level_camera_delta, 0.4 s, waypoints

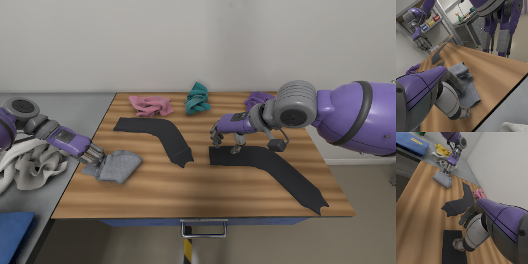R 83 388 270, -1 100 1, -87 -1 49, 35, tips 15 22 125, 21 71 125, 4 71 125, -13 72 121. L -372 481 270, 5 100 -1, -98 6 21, 34, tips 15 -23 124, 21 -71 125, 4 -71 125, -13 -72 122. Base. Head 0 50. Camera 1302, 0 77 64, 100 0 0

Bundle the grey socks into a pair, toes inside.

R500500500500501500501t500500500m500500500r500500500 L500509500500500500499t500498500i500501500m500502500r500502500 B499500500 E500499
